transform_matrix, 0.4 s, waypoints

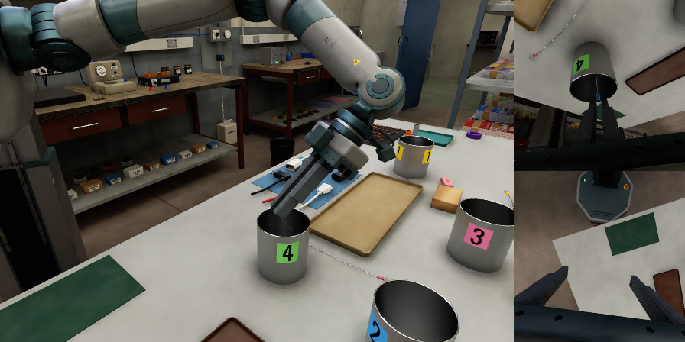R 521 28 1153, 0 0 -100, 0 100 0, 128. L 467 576 969, -11 -64 -76, 99 -17 0, 11. Base. Camera 893 352 1269, -83 35 -43, 39 92 -1
right matrix: -1.000 0.000 -0.002 0.521 0.000 1.000 -0.001 0.028 0.002 -0.001 -1.000 1.153; gripper: 0.128
left matrix: 0.126 0.985 -0.114 0.467 0.746 -0.171 -0.643 0.576 -0.653 -0.004 -0.757 0.969; gripper: 0.011
base: 0.000 0.000 0.000

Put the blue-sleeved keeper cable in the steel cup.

right matrix: -1.000 0.000 -0.001 0.521 0.000 1.000 -0.001 0.028 0.001 -0.001 -1.000 1.153
left matrix: -0.045 0.998 0.039 0.460 0.765 0.060 -0.642 0.581 -0.643 0.000 -0.766 0.954; gripper: 0.002
